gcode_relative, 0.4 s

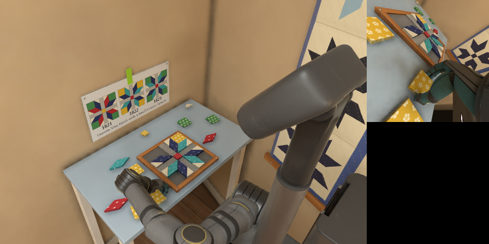R 370 115 835, -1 0 -100, -5 -100 0, 52, tips 13 7 104, 18 71 106, 3 71 105. Base. Camera -133 481 1691, 55 -55 -63, -70 -71 1

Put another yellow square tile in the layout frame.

G91 G1 X1.8 Y-28.2 Z32.6 A-1.1 B0.0 C1.0 S36.7
M100 (thumb) -1.5 1.2 0.7
